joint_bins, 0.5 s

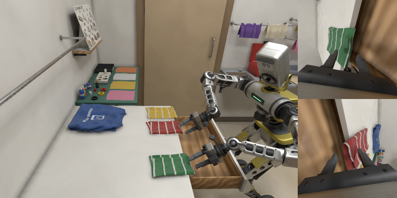R joints 101 6 -114 92 43 -76 19, 570 6 790, 82 -10 -57, 57 -7 82, 64. L joints 81 62 -89 101 43 -41 -37, 609 287 794, 81 -11 -57, -57 8 -82, 56. Torso joints 217. Base. Camera 960 928 1526, -15 -87 -48, -99 16 2

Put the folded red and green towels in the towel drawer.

125 127 127 122 126 132 126 155 127 123 128 121 128 131 127 131 128 128 128 128
